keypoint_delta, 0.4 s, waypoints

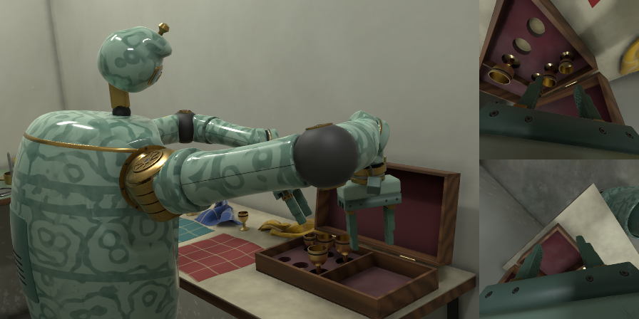R 223 413 1076, 2 100 -1, -99 2 -15, 60. L 126 466 1427, 41 90 -14, 33 -1 95, 55. Base. Camera 586, -2 21 98, 100 8 0

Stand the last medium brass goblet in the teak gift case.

R500500500500500500500500500 L441500568491501516511501511 B500500500
